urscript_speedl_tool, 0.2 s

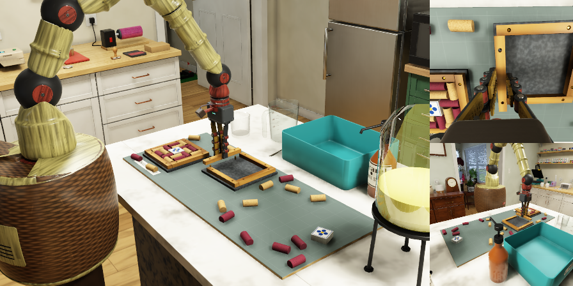R -11 766 1678, 0 100 0, 60 0 -80, 17. Base. Camera 832, -2 40 92, 100 5 0

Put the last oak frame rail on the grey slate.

speedl(in_tool([0.003, 0.002, 0.013, -0.03, 0.00, 0.05]), a=5)
rq_move(229)
set_base([0.000, 0.000, 0.00])
